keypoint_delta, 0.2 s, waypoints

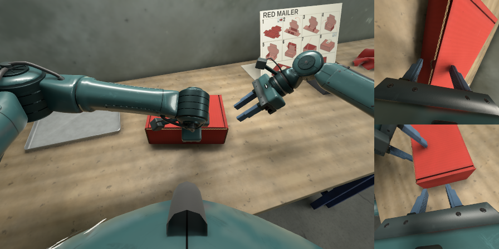R 167 386 405, -65 76 1, 2 1 100, 44. L 10 410 361, -1 86 51, -1 -51 86, 67. Base. Head 0 48. Camera 1267, 0 74 67, 100 0 0

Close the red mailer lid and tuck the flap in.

R500500500 L500508499500504496500498503 B500500500 E500500
